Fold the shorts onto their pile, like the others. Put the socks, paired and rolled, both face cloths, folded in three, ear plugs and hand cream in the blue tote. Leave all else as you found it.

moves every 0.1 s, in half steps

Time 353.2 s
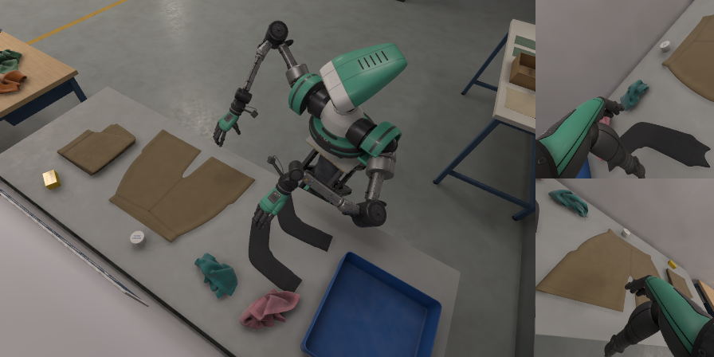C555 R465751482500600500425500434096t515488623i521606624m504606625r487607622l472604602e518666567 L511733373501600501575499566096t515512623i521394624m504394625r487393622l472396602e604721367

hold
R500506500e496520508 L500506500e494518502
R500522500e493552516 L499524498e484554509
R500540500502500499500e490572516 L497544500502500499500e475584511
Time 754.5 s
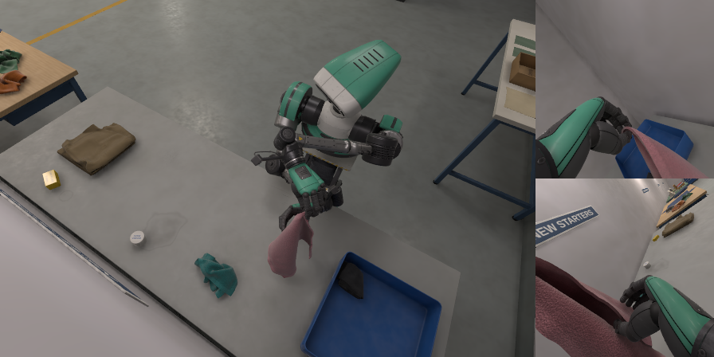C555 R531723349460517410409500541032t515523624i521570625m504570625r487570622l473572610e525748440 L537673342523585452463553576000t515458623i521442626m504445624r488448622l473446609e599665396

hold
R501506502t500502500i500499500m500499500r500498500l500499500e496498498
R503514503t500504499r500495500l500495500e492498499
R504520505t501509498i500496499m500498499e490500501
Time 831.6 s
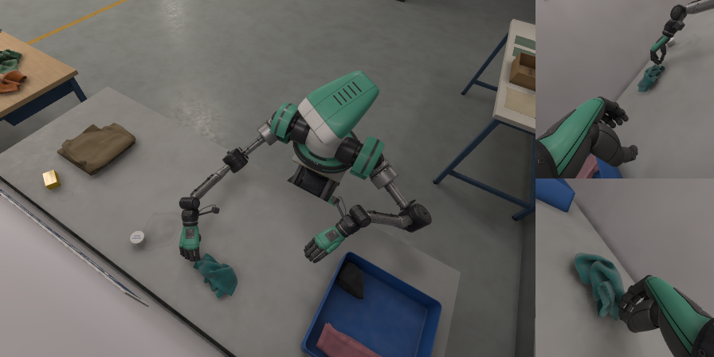C555 R441782347501596471505471404000t515542623i521557625m504556624r488552622l473553609e474760455 L556750343478597488584525548047t515484624i521423626m504422625r487421622l473419609e663746377

R506470513497510500500t500500501i500496500m500497501r500495500l500496500
R503478510497508500500t500503501i500495500m500495500
R504488505i500495500m500495500
Rt501507498i500496498m500498499r500504500l500503500
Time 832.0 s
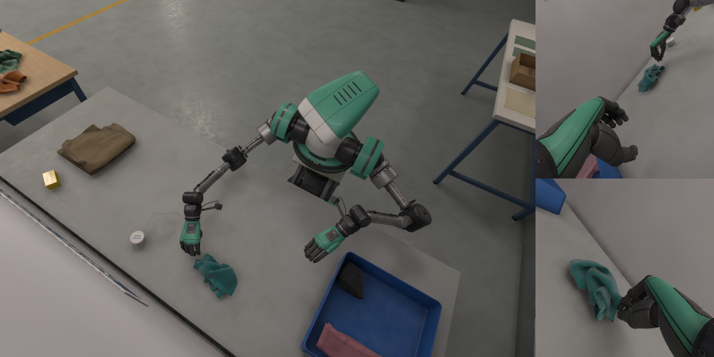C555 R442777349500595469500469405000t515542625i521553626m504551626r488547622l473549610e473761459 L556750343478597488584525548047t515484624i521423626m504422625r487421622l473419609e663746377

R500500500t501504498i500497498m500499499
Rt500503499i500498499
Rt501505498i499495499
R501498502i499495499
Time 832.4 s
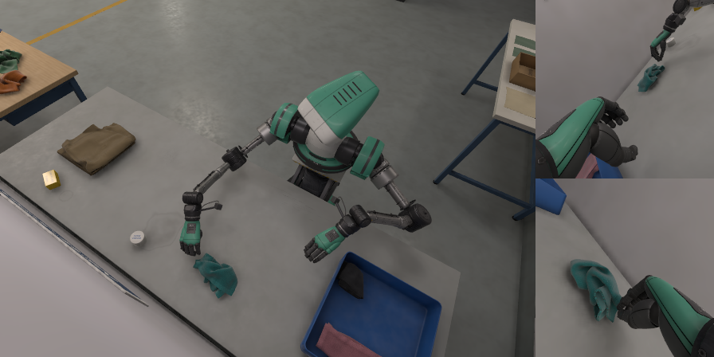C555 R442777349500595469500469405000t515543625i521553626m504551625r488551622l473553610e473761459 L556751343478597488584525548047t515484624i521423626m504422625r487421622l473419609e663746377

R501500504t501502499i500498499m500501500r500502500l500502500
R498504507t501499500i500500499m500502500r500503500l500503500
R496506508t500492500i500509500m500508500r500507499l499509500
R496508508500498500500t500497500i500502500m500503500r500503500l500503500
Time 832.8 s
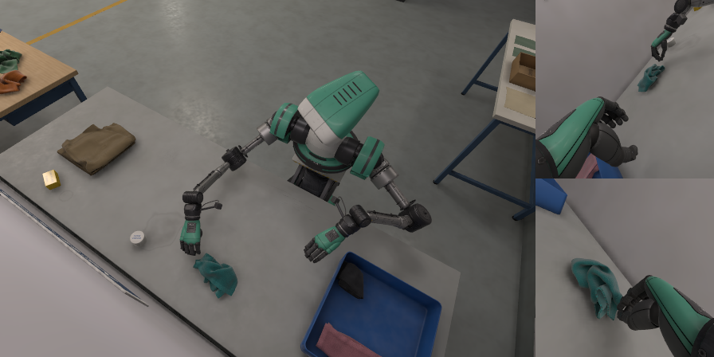C555 R441778350500595469500469405000t515540624i521554625m504554625r488554622l473557610e472762460 L556751343478597488584525548047t515484624i521423626m504422625r487421622l473419609e663746377

R496508508497496500500t500493500i500506500m500507500r500507500l500506500
R496510508t500497500i500501500m500503500r500503500l500502500
R498510507497498500500t500492500i500508500m500508500r500508500l500507500
R498510504497496500500t500498500i500502500m500502500r500502500l500502500
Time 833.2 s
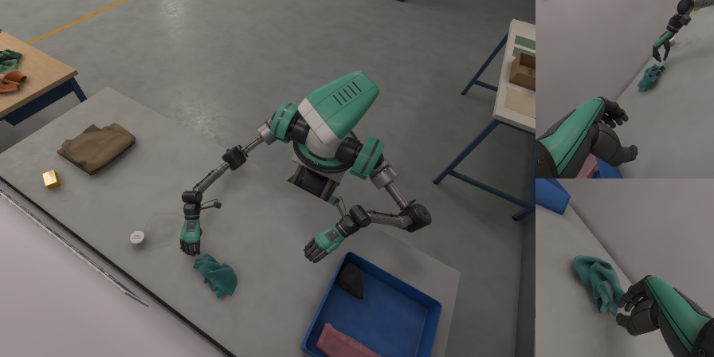C555 R441780351501595468502468405011t515534624i521560626m504560625r488561622l472562610e472764462 L556751343478597488584525548047t515484624i521423626m504422625r487421622l473419609e663746377

R498512504t500494500i500507500m500506500r500506500l500507500
R498512501500496500500t500498500i500502500m500502500r500502500l500503500
R499512493506496500500t500493500i500506500m500506500r500506500l500506500
R501510483511498501500t501498500i500502500m500502500r500502500l500502500
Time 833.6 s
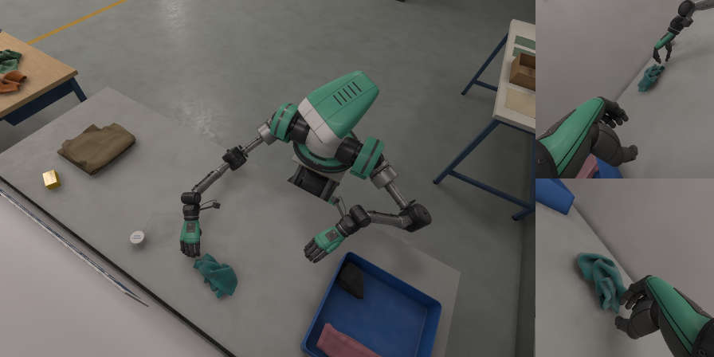C555 R440783351502595469505469405022t514529624i521565626m504565625r488566622l473568610e473763461 L556750343478597488584525548047t515484624i521423626m504422625r487421622l473419609e663746377

R502512475517500501500t501495500i500504500m500504500r500504500l500504500
R502512472520500502500t500498500i500502500m500502500r500502500l500502500
R504512473518500500500t500497500i500503500m500503500r500503500l500503500
R503512482516502500500t500498500
